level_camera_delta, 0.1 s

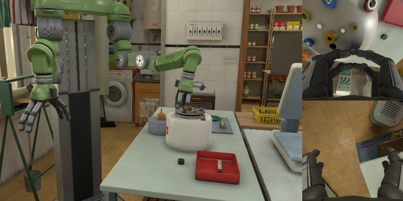R -370 296 942, -1 100 0, 49 1 87, 126, tips 19 -86 139, 18 86 140, -18 86 139, -18 -86 139. L 139 314 1243, -18 98 0, -1 0 -100, 9, tips 18 13 130, 18 -11 131, -18 -6 130, -18 6 130. Base. Camera 503, 0 21 98, 100 -1 0

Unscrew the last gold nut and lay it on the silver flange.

R500500500t500500500i500500500m500500499r500500500 L502501493500447500491t500496498i500508496m500506496r500494496 B500500500
